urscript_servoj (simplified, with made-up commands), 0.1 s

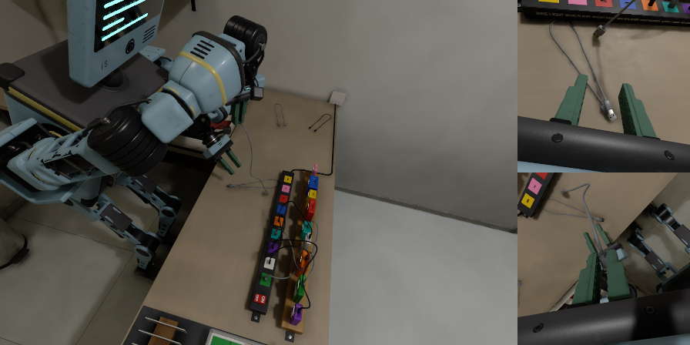R joints 146 5 -82 67 117 -109 -73, 481 14 376, -6 4 -100, -61 -79 0, 9. L joints 117 38 -109 141 23 -82 -81, 452 93 90, 73 -21 -65, -26 -97 1, 37. Torso joints 381. Base. Camera 636 -518 767, -10 67 -73, 97 24 9
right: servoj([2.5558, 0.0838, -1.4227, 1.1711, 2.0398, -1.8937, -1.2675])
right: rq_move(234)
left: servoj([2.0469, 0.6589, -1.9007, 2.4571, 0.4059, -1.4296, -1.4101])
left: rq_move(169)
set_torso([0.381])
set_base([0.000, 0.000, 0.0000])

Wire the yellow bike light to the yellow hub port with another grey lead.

right: servoj([2.5696, 0.0709, -1.4132, 1.1381, 2.0425, -1.9148, -1.2775])
right: rq_move(255)
left: servoj([1.9899, 0.6082, -1.9400, 2.4612, 0.2510, -1.4857, -1.3680])
